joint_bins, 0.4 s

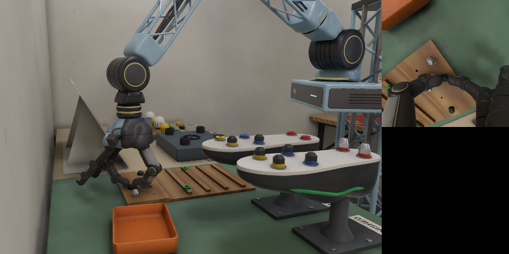R joints -29 54 4 88 -6 38 50, 695 388 21, 0 0 -100, 97 -26 0, 10, tips 0 -18 158, 30 122 159, 0 15 160, -30 122 159. Torso joints 541. Camera 526 1162 316, 2 -98 -18, -100 -3 1

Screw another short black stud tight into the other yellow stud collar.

129 119 132 132 124 134 117 0 128 129 127 128 121 133 128 127 127 128 121 133 128
